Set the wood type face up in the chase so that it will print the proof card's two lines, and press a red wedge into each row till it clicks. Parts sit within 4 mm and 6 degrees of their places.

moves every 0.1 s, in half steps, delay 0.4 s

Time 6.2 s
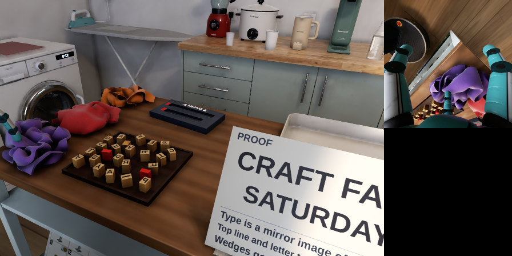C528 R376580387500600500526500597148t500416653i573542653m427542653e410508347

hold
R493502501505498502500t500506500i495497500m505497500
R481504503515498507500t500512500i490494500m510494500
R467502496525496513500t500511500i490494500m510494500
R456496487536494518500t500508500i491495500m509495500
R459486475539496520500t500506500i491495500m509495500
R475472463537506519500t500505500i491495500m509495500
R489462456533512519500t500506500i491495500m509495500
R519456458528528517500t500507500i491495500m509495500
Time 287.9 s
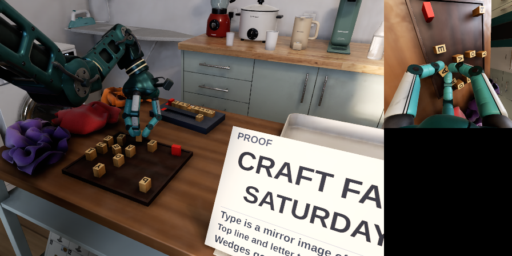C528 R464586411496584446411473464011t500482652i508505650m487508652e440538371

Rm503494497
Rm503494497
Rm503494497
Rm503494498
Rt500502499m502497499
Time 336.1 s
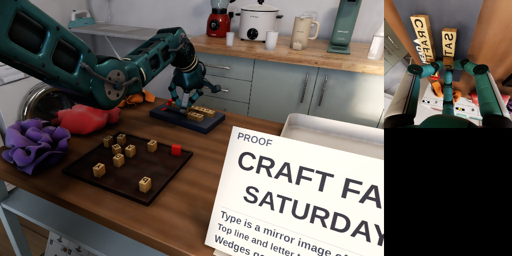C528 R493584452484593532412502452019t500481653i518510652m488507650e457536366

R503506499500504500500
R505510498500508500500
R503512497
R501508498500504500500
R497504497
R495502496497500501500
R500502500490500507500
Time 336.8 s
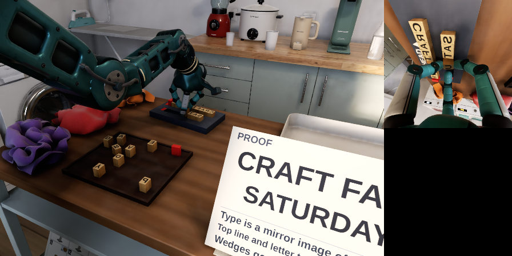C528 R493585452485593532411502455019t500481653i518510652m488507650e457536366

R505504504482500512500
R506508505479500513500
R507508503482500512500
R508508501488500508500
R507506499494500504500
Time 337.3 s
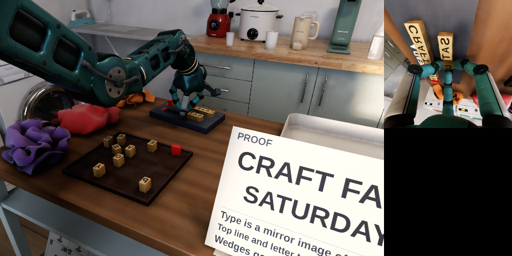C528 R493586452483594529410497456019t500481653i518510653m488507650e457535367

hold
hold
hold
Rt500503499i496498499
R500500500t500499500i499500500
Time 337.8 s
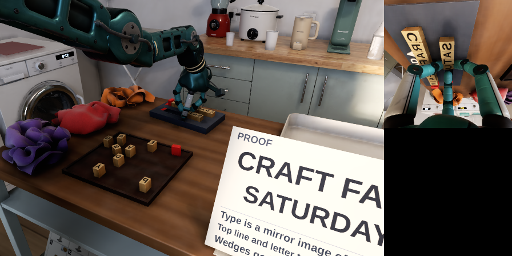C528 R495588452476595517411485457018t500481653i518510653m488507650e463519377

Ri501500500m499501500
R497500501t500498500i501501500m498501500
Rt500498500i502501500m497502500
R499498502t500497500i503502500
R499492502t500496500i504502500
R500484500t500496500i502501500m498501501
R500478500t500499500i500500499m496502502
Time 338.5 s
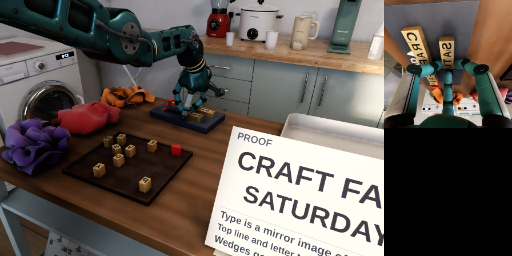C528 R495588452476596517411485457022t500479653i519511653m487508649e463519377

R500472500m495503502
R500474500
R498480499m497502501
hold
R500496500
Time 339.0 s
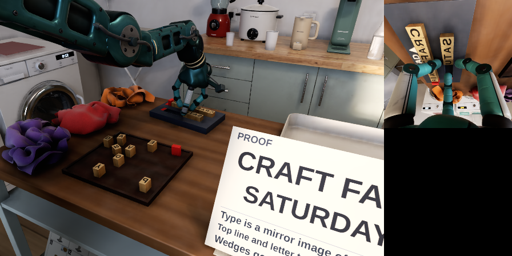C528 R495584452476596517411486457030t500475653i522513652m483510651e463520376

hold
hold
R494496493t500503500i499499501m501499501
R484492482500502500500t500504498i498499499m502499499
R469490462500506500500t500511495i487493494m513493494
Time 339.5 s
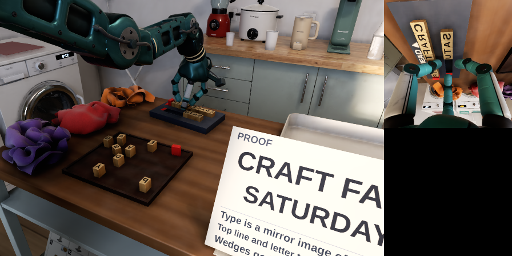C528 R494581452476596517411485457032t500476653i521512652m479512652e463521376

R456488443499510502500t500501500i499500500m501500500
R441490425499512502500t500505498i493496497m507496497
R431490414499512502500t500496502i504502503m495503503
R424492405499514502500
R422494401499514502500
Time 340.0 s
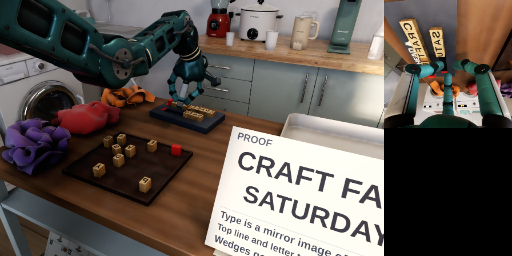C528 R490579447477596518410486459017t500483650i515509649m486508649e460528372

R419498398499514502500t500498501m498501501
R419498398499514502500
R423500404498514504500
R431504414497514503500
R447508432497510503500
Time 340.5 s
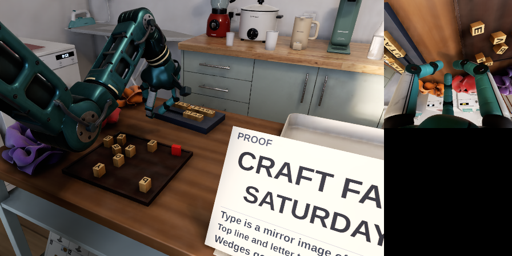C528 R472576423479595522405486471024t500480652i518510652m482510652e447550354

R462510452497506501500
R479512473499504502500
R492512490
R498508499
hold
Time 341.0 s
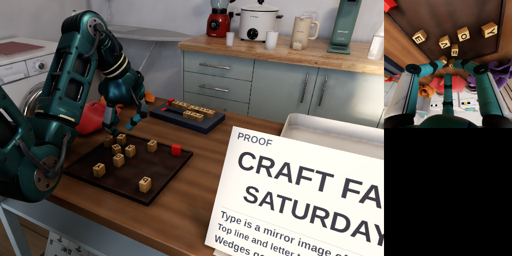C528 R455576403481595524403485481025t500479652i518510652m482511652e436560336

R500502500
R500502500
hold
hold
R497516507
R492532512
